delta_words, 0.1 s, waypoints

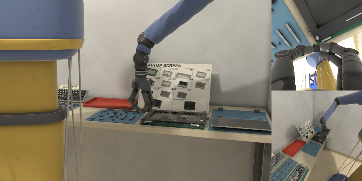R 24 389 1552, 0 100 -1, 68 0 -73, 16, tips 0 -21 159, 15 18 160, -15 17 160. Base. Camera 442, 0 18 98, 100 0 0

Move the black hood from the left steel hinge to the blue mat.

R left 27 away 9 cw 17 close 14t500506497i500498499m500495498 B500501500
